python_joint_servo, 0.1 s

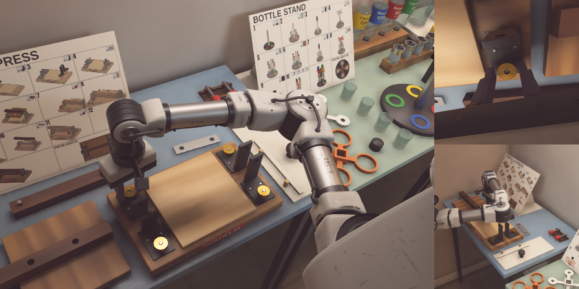R joints 29 92 -85 107 -87 94 -111, 680 204 862, 1 1 -100, -16 99 1, 36. Torso joints 561. Base. Camera 145 398 1666, 53 -41 -74, -50 -86 12
arm.servo_j([0.502, 1.607, -1.484, 1.868, -1.516, 1.636, -1.931])
arm.gripper.move(0.036)
torso.move(0.561)
base.move(0.000, 0.000, 0.000)

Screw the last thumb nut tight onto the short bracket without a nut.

arm.servo_j([0.492, 1.605, -1.470, 1.856, -1.510, 1.659, -2.417])
torso.move(0.556)
